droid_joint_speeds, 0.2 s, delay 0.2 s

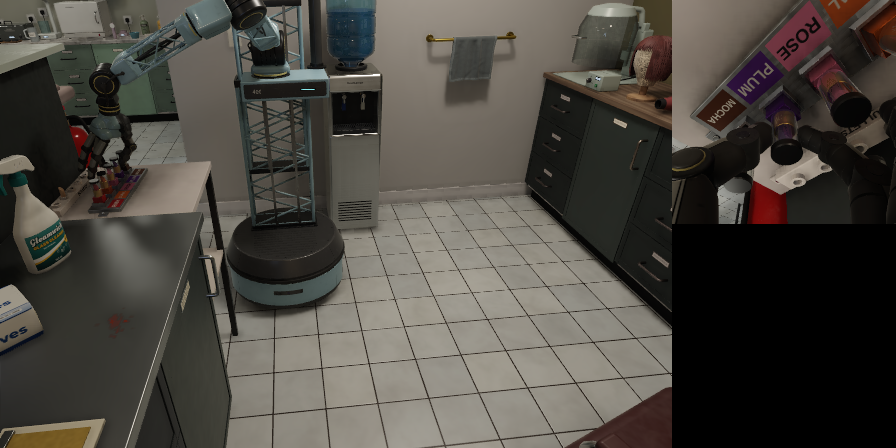R joints 2 65 -64 97 -123 -53 143, 548 -522 935, -11 -19 -98, 70 -71 6, 19, tips 0 -21 175, 30 95 176, 0 21 177, -30 95 177. Torso joints 562. Base. Camera 2019 53 1486, -86 9 -50, 12 99 -2

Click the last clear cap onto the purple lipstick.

[-0.01, -0.01, 0.00, 0.01, 0.00, 0.00, 0.00, 0.97, 0.000, 0.000, 0.000, 0.000, 0.000, 0.000, 0.000, 0.000, 0.000, 0.000, 0.000, 0.000, -0.001, 0.000, 0.000, 0.00]
